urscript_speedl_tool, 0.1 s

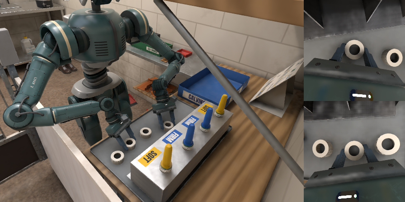R -70 668 600, 48 84 -26, -49 1 -87, 53. L 113 667 727, 24 84 -49, -90 1 -43, 54. Base. Camera 690, 3 58 81, 100 -5 0

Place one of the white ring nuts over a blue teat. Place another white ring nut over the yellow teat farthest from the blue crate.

speedl(in_tool([0.052, 0.002, -0.062, 0.04, 0.00, -0.08]), a=5) # right
rq_move(154) # right
speedl(in_tool([0.051, -0.004, -0.062, 0.06, 0.00, -0.06]), a=5) # left
rq_move(153) # left
set_base([0.000, 0.000, 0.00])
